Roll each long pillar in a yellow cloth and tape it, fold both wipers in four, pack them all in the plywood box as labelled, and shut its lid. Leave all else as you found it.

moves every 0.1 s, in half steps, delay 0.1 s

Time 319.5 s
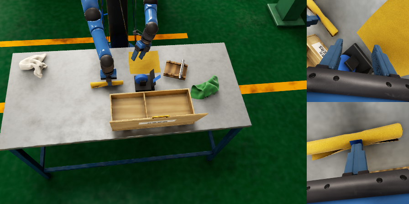C561 R458854478500600500599500511000e432785553 L500835514464588470568547556060e520802609

R498500522
R499502519
R500504516
R499506510
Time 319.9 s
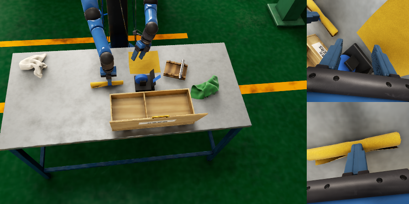C561 R458854482500600500599500511000e431788558 L500835514464588470568547556060e520802609

R500510504
R500508500
R500506500
R499506498
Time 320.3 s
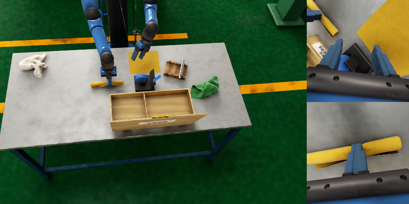C561 R458856483500600500599500511000e431788558 L500835514464588470568547556060e520802609

R500506496
R501506493
R501506488
R500506487
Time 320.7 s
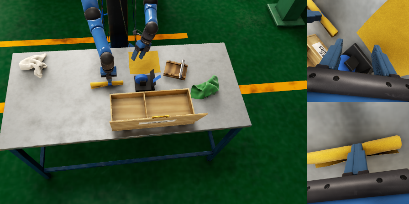C561 R458856482500600500599500511000e432787556 L500835514464588470568547556060e520802609

R500506487
R501506486
R501506486
R500506487
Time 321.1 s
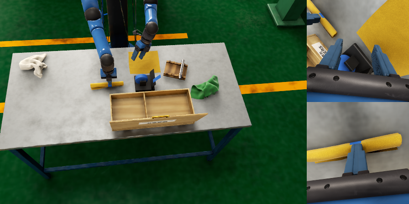C561 R458856479500600500599500511000e432784553 L500835514464588470568547556060e520802609

R500504487
R501506486
R500506484
R500506487
